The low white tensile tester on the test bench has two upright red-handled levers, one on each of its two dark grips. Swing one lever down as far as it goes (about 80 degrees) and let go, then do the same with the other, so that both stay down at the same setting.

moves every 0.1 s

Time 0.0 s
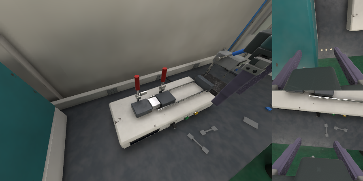C548 R560551288500600500592500540080e606473262 L416522253500600500592500540080e402469200

R500500500500500500460
R497502507502500500460
R493505519504500501460
R488507532506500502500
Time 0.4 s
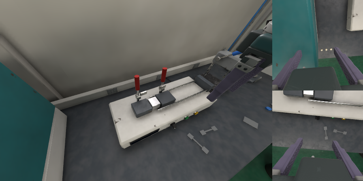C548 R559552293499600503592500540069e605479262 L416522253500600500592500540080e402469200

R485508542509501503460
R483508548511501503460
R483507551511500503460
R482506552511500503460
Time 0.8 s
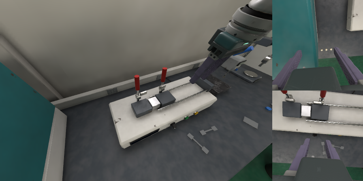C548 R552555312495599516592498539033e598495265 L416522253500600500592500540080e402469200

R482506551512501503462
R482506551512501503500
R482507551512500503500
R483508550511500503500
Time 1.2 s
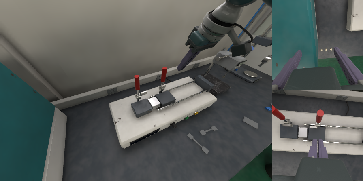C548 R545558330491595529592497538002e587502271 L416522253500600500592500540080e402469200

R483510551512501503500
R483513550512501504500
R484517547512501504500
R487521541511500503500
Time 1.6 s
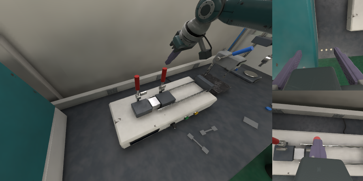C548 R537564352486588545593496537000e574506276 L416522253500600500592500540080e402469200

R489524534510500502500
R493524523508501502500
R497520513507501502500
R500513507
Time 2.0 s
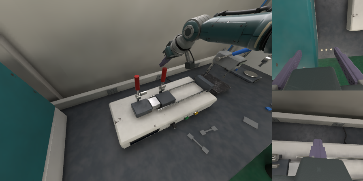C548 R535573360484583553593495536000e563507279 L416522253500600500592500540080e402469200

R501506503502500500500
hold
hold
R501500498
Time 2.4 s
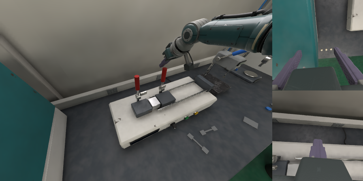C548 R535574361484583554593494536000e562507279 L416522253500600500592500540080e402469200

R502502492
R505503483499500500500
R510502474496499500500
R514502466494499500500
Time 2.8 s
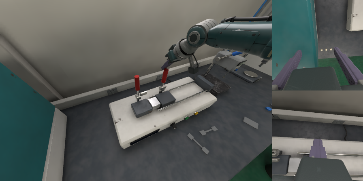C548 R537574354484584552593495537000e569510275 L416522253500600500592500540080e402469200

R518508458492499499500
R520514453491498499500
R519520454491498499500
R517524459491499499500
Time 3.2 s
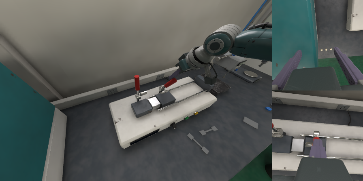C548 R544579337483589543592498539000e581510266 L416522253500600500592500540080e402469200

R514527466491499498500
R512529471492499498500
R509527478493500498500
R507525483494500498500
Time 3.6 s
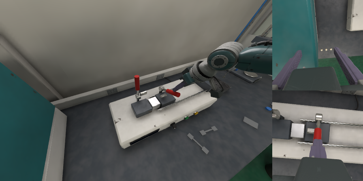C548 R549589327485593534592500540000e584512262 L416522253500600500592500540080e402469200

R504519489
R502512494498500499500
R501506497
hold
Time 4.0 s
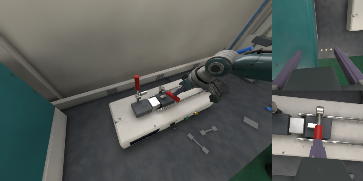C548 R549593325486594532592500540000e583513262 L416522253500600500592500540080e402469200

hold
R494493503501500500500
R485483507
R474472512503500501500
R468468513503500502500e493496512
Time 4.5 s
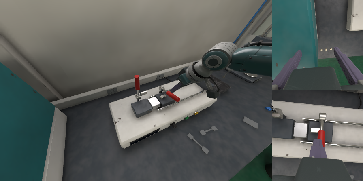C548 R544587327486593533592500540000e582513263 L416522253500600500592500540080e402469200

R464467514503500502500
R463467514503500501500
R460470513503500501500
R459472513504500502500
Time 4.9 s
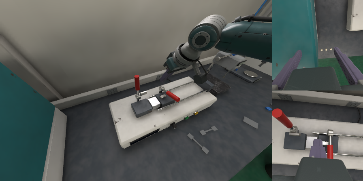C548 R528574333484591538592500540000e575512269 L416522253500600500592500540080e402469200

R458476514504500502500
R456480515503500502500
R454489516503500502500
R455498516503500502500
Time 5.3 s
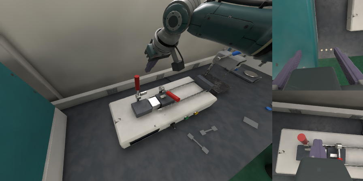C548 R511566339482589542592500539000e561512275 L416522253500600500592500540080e402469200

R462511514503500501500
R473520512503500501500
R483523508503500501500
R491519505
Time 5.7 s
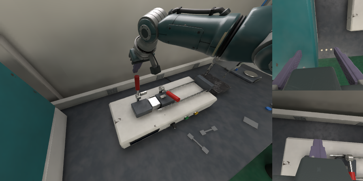C548 R498572344481587545592500539000e547510277 L416522253500600500592500540080e402469200

R497511502
hold
R501501500
hold
R501501499
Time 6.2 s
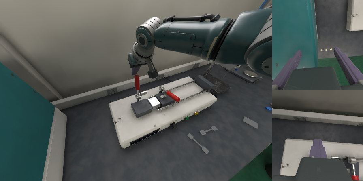C548 R497574345480587546592500540000e545510276 L416522253500600500592500540080e402469200

R504502492
R507503484499500500500
R511502475498500499500
R514502467496500498500
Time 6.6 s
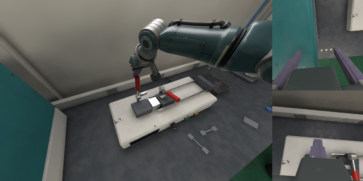C548 R500574339480587545592500539000e551513274 L416522253500600500592500540080e402469200

R518507458495500498500
R520513454494500498500
R520520455494500497500
R517523460494500497500
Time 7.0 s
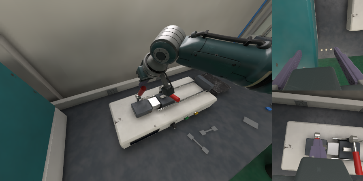C548 R507578323483590540592500539000e562519266 L416522253500600500592500540080e402469200

R515527466494500497500
R512529471494500498500
R509527478495500498500e505503493
R507524484496500498500
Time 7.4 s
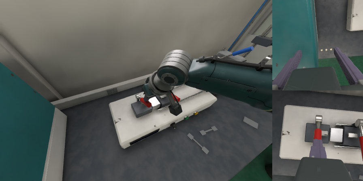C548 R511588312485593534592500539000e565521261 L416522253500600500592500540080e402469200

R505518489
R503513493498500499500
R501506497
hold
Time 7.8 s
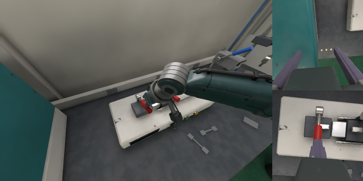C548 R513593309487594532592500539000e565522260 L416521253500600500592500540080e402469200

hold
R500493499499500500540
R501483498499500500540
R504472499500500500540
